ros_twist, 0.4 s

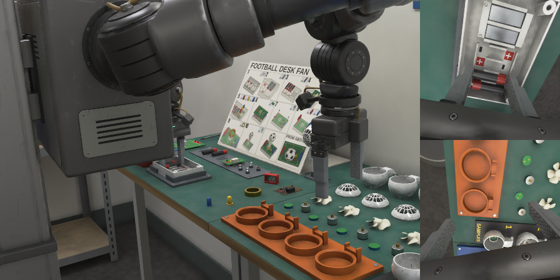R 409 -241 150, 0 0 -100, 93 37 0, 110. L 352 422 32, 0 1 -100, -100 -7 0, 49. Base. Camera -164 -937 469, 41 87 -25, 90 -44 -6

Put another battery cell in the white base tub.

right_twist: {linear: {x: 0.000, y: 0.000, z: 0.000}, angular: {x: 0.00, y: 0.00, z: 0.00}}
right_gripper: {position: 0.110}
left_twist: {linear: {x: 0.000, y: 0.001, z: 0.004}, angular: {x: -0.01, y: 0.00, z: 0.00}}
left_gripper: {position: 0.064}
cmd_vel: {linear: {x: 0.000, y: 0.000}, angular: {z: 0.000}}
